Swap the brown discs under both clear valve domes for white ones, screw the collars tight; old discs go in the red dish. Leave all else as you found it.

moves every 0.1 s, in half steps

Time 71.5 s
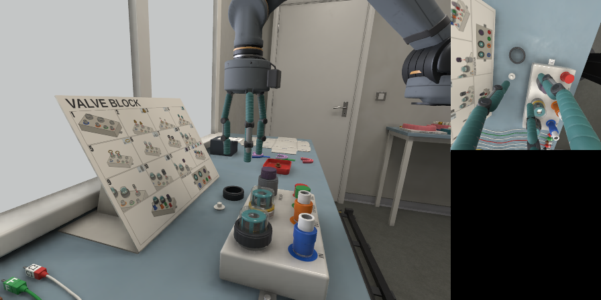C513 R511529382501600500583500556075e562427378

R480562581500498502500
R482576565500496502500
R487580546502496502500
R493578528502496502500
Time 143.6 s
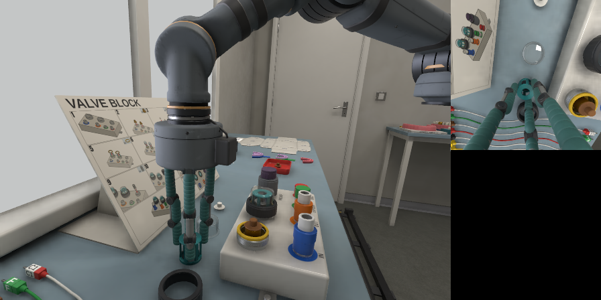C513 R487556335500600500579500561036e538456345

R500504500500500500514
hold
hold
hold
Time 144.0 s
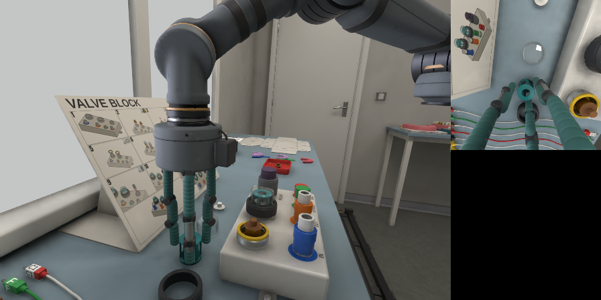C513 R487557335500600500579500561050e538457345

hold
hold
R500492500
R500476500
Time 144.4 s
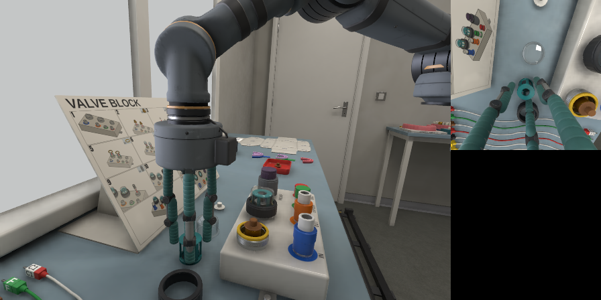C513 R487556335500600500579500561050e538456345

R504454500500500500473
R512434498
R532426493
R558428488
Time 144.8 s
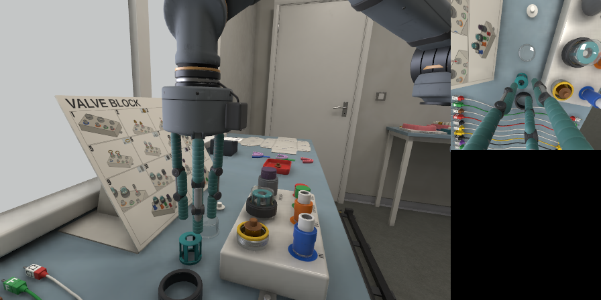C513 R492542334499600500579500561035e543446345

R576440486
R582456486
R576478486
R564500488
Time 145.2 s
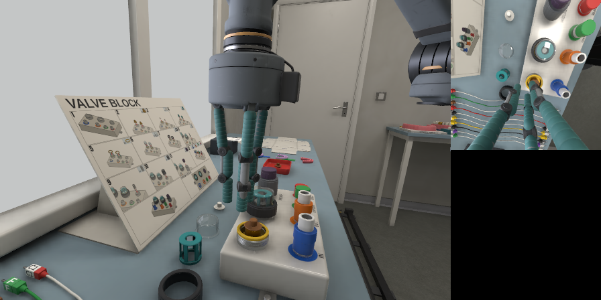C513 R508534331499600500579501561023e555431346

R544520491
R522534495
R506538498
R500530500
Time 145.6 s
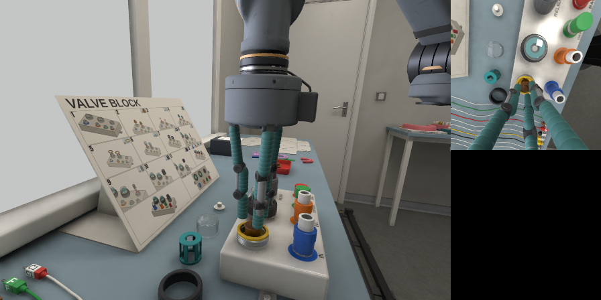C513 R512541330500600500579500561023e556431345

R500518502
hold
hold
hold
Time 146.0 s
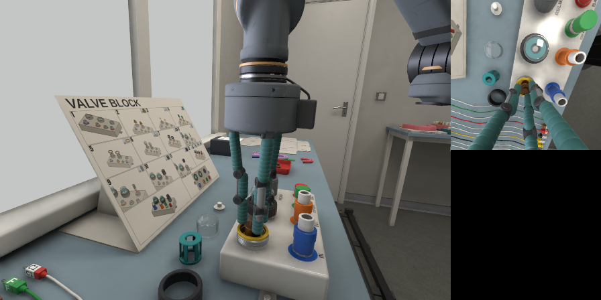C513 R512543330500600500579500561023e555432345

R498500500500500500484
hold
hold
hold
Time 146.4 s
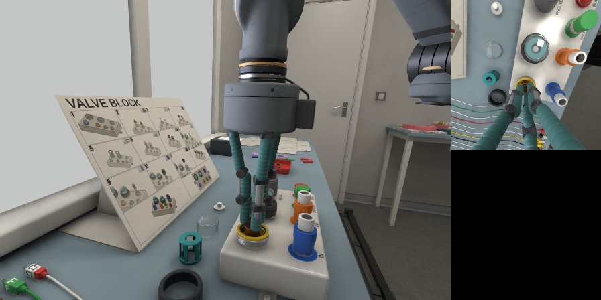C513 R512543330500600500579500561012e555432345

hold
hold
R500498500
R500482500500506500504
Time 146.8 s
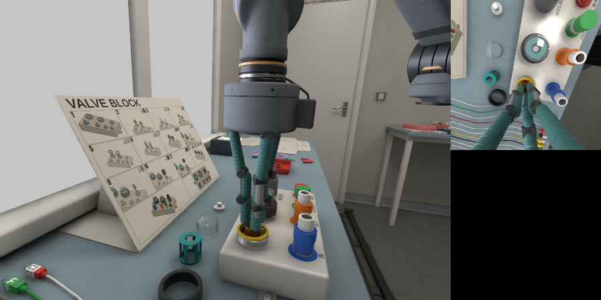C513 R512542330500600500579500561011e555432345

R502464504500514500500
R507454524500522500500
R516454551500524500500
R524460579500526498500e536472561
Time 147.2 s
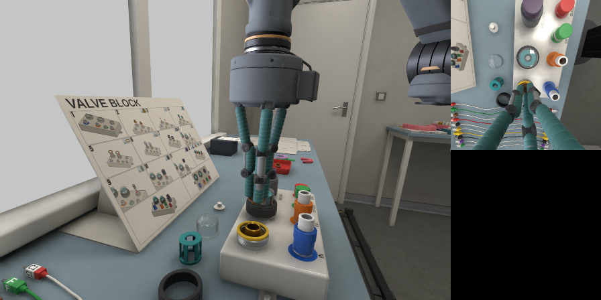C513 R514533337499600500588501548011e560426350

R529470597500528498500e536476569
R533480605500528498500
R533488607500526500500
R533494607500526500500
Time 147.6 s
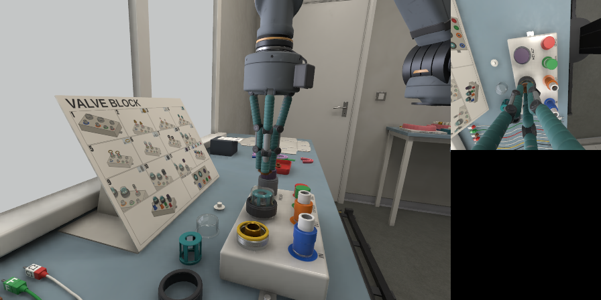C513 R521529360499600500596501529011e568421365

R533496607500528498500
R533498607500528498500
R531500607502526498500
R533504607502526500500
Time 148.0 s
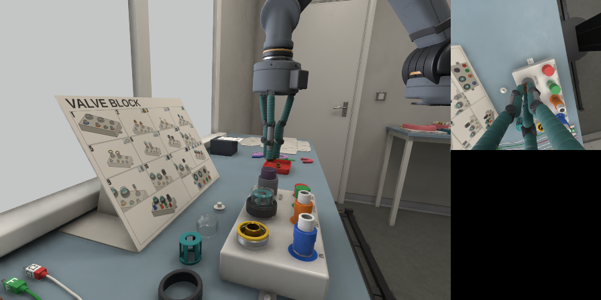C513 R528529383500600500600500509011e574419378

R533506607502528500500
R533508607500528500500
R531510607500526500500
R531512607502526500500
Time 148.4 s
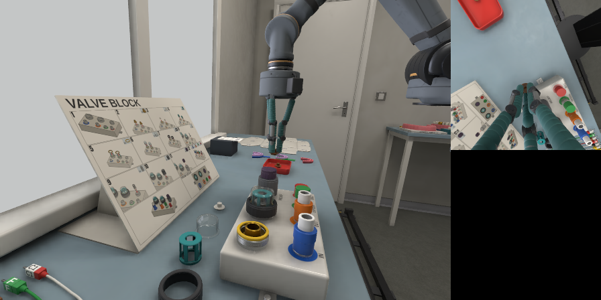C513 R535530406500600499599500489011e578419391

R533514607502526500500
R533516605502528500500
R531520605500528500500
R531522605500526500500
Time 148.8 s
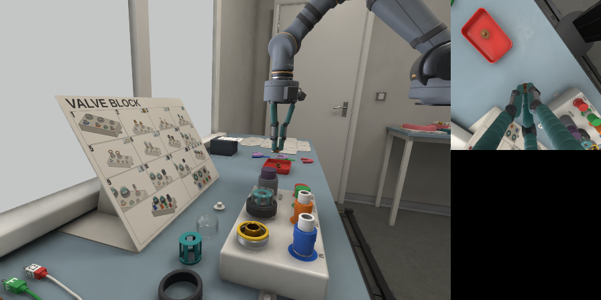C513 R542534429500600499595500469011e581423405

R531524605502526500500
R531530603502528500500
R531534599502526500500
R527540591502520500500
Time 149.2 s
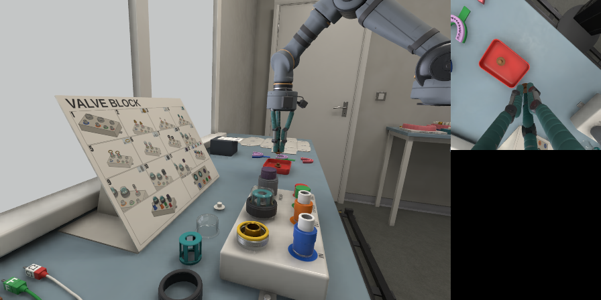C513 R549541451500600499587499451011e583430419

R524546581502516500500
R516554557
R509558534
R504554514
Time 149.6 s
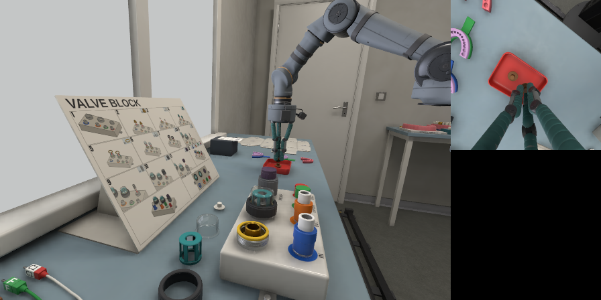C513 R553553462501600499585499447011e583440429

R500546504
R500536500
R500526498
hold
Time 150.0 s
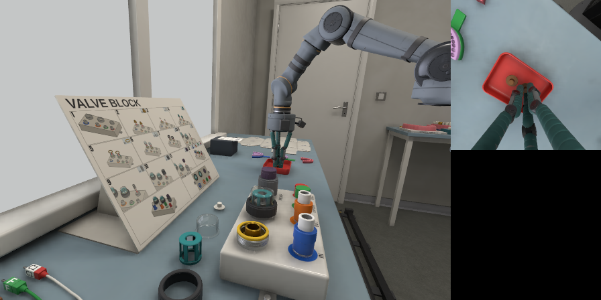C513 R553559462500600500585500447011e581445431

hold
hold
R498502500
R498502500500500500512
hold
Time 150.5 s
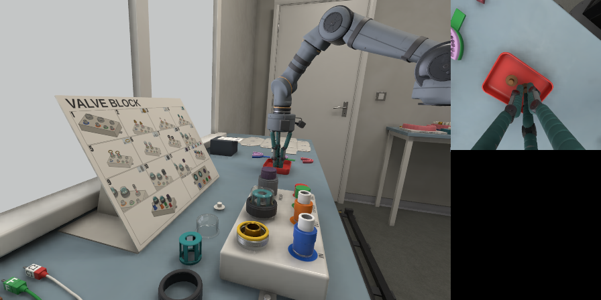C513 R553559462500600500585500447013e581445431

hold
hold
hold
hold
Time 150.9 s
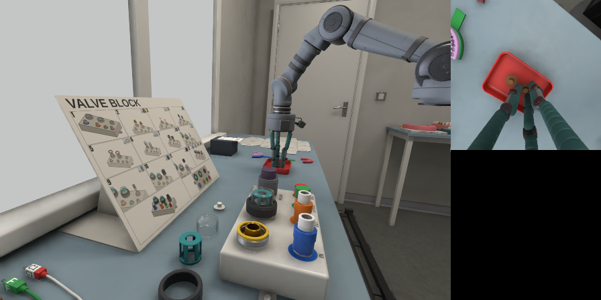C513 R552559462500600500585500447023e581445431

R500494500
R500478500
R496460496500500500509
R490448486
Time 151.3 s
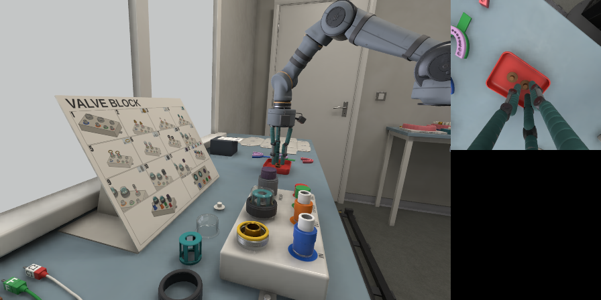C513 R552554461500600500585500447024e582442430

R477450465
R462460441
R448470422
R443476414
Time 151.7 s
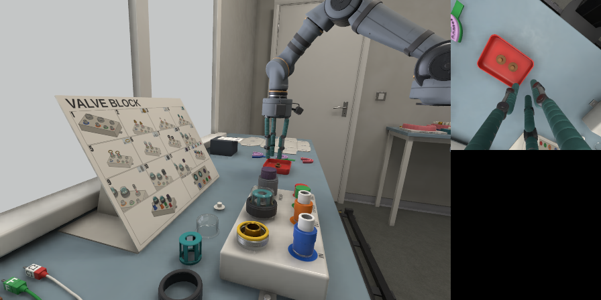C513 R543545448500600500585500447032e579435421

R443482412
R443486412
R441490412
R441492412
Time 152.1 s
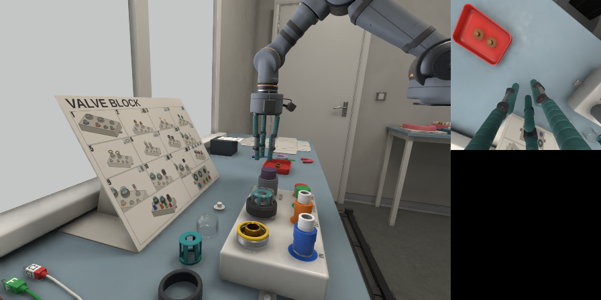C513 R531542429500600500585500447032e571432408

R441494410
R441498412
R441502412
R441504412500500500500
